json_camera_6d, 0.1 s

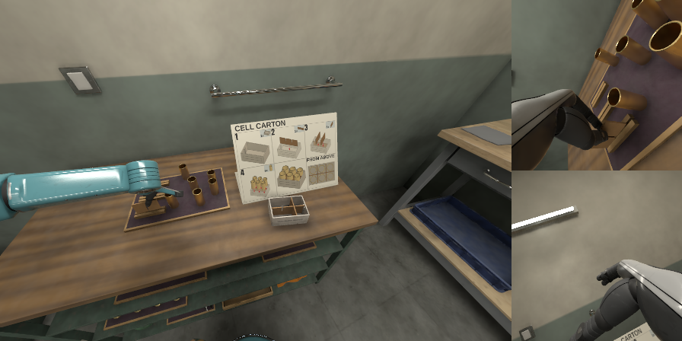R 47 -216 168, -84 -12 52, 37 -83 41, 96, tips 15 -12 123, 21 106 124, 4 106 125. L -364 104 579, -39 78 50, 36 62 -70, 0, tips 15 -38 124, 17 -52 126, 6 -43 72. Base. Camera 545, 0 -74 -67
{"right": {"position": [0.047, -0.216, 0.168], "rotation": [-0.385, -0.543, -0.747, 0.373, -0.831, 0.412], "gripper": 0.096, "thumb": [0.015, -0.012, 0.123], "index": [0.021, 0.106, 0.124], "middle": [0.004, 0.106, 0.125]}, "left": {"position": [-0.364, 0.104, 0.579], "rotation": [0.849, 0.096, 0.519, 0.355, 0.623, -0.697], "gripper": 0.000, "thumb": [0.015, -0.038, 0.124], "index": [0.017, -0.052, 0.126], "middle": [0.006, -0.043, 0.072]}, "base": [0.000, 0.000, 0.000]}

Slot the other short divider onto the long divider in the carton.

{"right": {"position": [0.047, -0.215, 0.168], "rotation": [-0.385, -0.543, -0.747, 0.373, -0.831, 0.412], "gripper": 0.096, "thumb": [0.015, -0.012, 0.123], "index": [0.021, 0.106, 0.124], "middle": [0.004, 0.106, 0.125]}, "left": {"position": [-0.344, 0.075, 0.553], "rotation": [0.883, 0.162, 0.441, 0.244, 0.643, -0.726], "gripper": 0.000, "thumb": [0.015, -0.043, 0.123], "index": [0.017, -0.045, 0.123], "middle": [0.006, -0.043, 0.069]}, "base": [0.000, 0.000, 0.000]}
